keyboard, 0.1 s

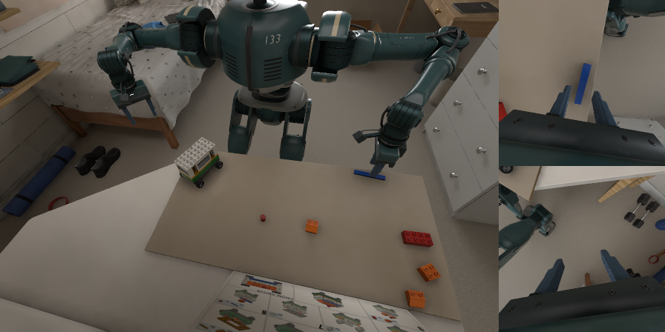R -430 522 655, 0 100 0, -85 0 -53, 69. L 350 598 433, 0 100 0, 33 0 94, 40. Base. Camera 653, -6 79 61, 100 7 0

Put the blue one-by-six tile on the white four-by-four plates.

L> f6
